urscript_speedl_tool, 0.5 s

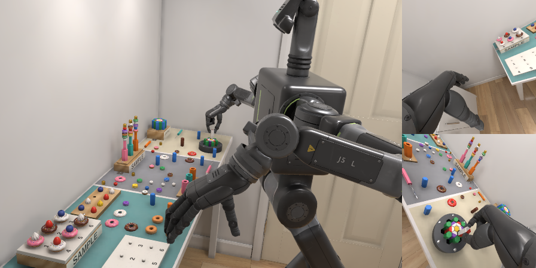R 101 609 1777, -1 100 -2, -96 -2 -26, 4, tips 15 34 124, 15 61 125, 7 45 63, -10 43 56, -22 42 51. L 32 390 576, 0 100 0, 100 0 8, 96, tips 15 12 123, 21 -106 124, 4 -106 125, -13 -107 122, -28 -104 102. Base. Camera 1503, 2 33 94, 100 -7 0

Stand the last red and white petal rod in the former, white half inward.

speedl(in_tool([0.001, -0.002, 0.039, 0.00, 0.00, 0.00]), a=5) # right
rq_move(255) # right
set_thumb([0.000, 0.000, 0.000]) # right
set_index([0.000, 0.000, 0.000]) # right
set_middle([0.000, 0.000, 0.000]) # right
set_ring([0.000, 0.000, 0.000]) # right
set_little([0.000, 0.000, 0.000]) # right
speedl(in_tool([0.000, 0.000, 0.000, 0.00, 0.00, 0.00]), a=5) # left
rq_move(0) # left
set_thumb([0.000, 0.000, 0.000]) # left
set_index([0.000, 0.000, 0.000]) # left
set_middle([0.000, 0.000, 0.000]) # left
set_ring([0.000, 0.000, 0.000]) # left
set_little([0.000, 0.000, 0.000]) # left
set_base([0.000, 0.000, 0.000])
